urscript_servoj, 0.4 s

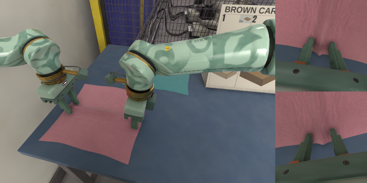R joints 128 0 -108 91 -96 82 -27, 495 72 14, 0 6 -100, 100 -1 0, 38. L joints 127 66 -109 117 -113 97 -71, 502 303 14, 0 -5 -100, -100 3 -1, 32. Torso joints 124. Base. Head 12 44. Camera 253 17 376, 70 15 -70, 21 -98 0
servoj([2.2270, -0.0010, -1.8887, 1.5925, -1.6736, 1.4248, -0.4676]) # right
rq_move(167) # right
servoj([2.2217, 1.1495, -1.9103, 2.0449, -1.9793, 1.6892, -1.2456]) # left
rq_move(181) # left
set_torso([0.124])
set_base([0.000, 0.000, 0.0000])
set_head([0.2107, 0.7691])

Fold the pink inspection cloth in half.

servoj([2.2239, -0.0023, -1.8915, 1.5912, -1.6784, 1.4196, -0.4643]) # right
rq_move(181) # right
servoj([2.2179, 1.1484, -1.9121, 2.0490, -1.9878, 1.6830, -1.2370]) # left
rq_move(191) # left
